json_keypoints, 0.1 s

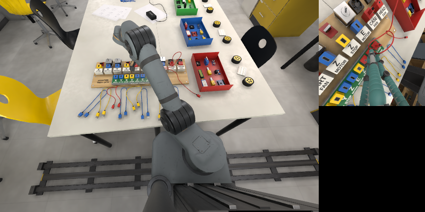R 574 187 68, 1 -54 -84, 4 -84 54, 14. Base. Head 0 63. Camera 2 168 700, 45 0 -89, 0 -100 0
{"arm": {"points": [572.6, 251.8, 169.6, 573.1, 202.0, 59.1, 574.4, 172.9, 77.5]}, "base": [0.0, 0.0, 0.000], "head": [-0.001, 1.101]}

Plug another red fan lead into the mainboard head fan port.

{"arm": {"points": [572.9, 250.2, 164.1, 572.9, 195.0, 57.0, 573.7, 178.1, 67.6]}, "base": [0.0, 0.1, 0.000]}
